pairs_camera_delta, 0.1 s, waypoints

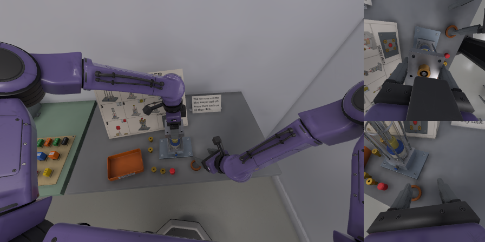R 97 155 676, -39 1 92, 82 -45 35, 65. L -32 27 625, 0 62 78, 9 78 -62, 76. Base. Head 6 51. Camera 681, 0 -62 -78

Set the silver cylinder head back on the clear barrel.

R: position x=+0 y=+0 z=+0 rotation rx=+0.1 ry=-0.5 rz=-0.2 | L: position x=+0 y=+7 z=+8 rotation rx=-0.3 ry=-0.1 rz=-0.1 grip=-10 | base forward=+0 left=+0 turn_left=+0.0 | head pan=-0.2 tilt=-0.3
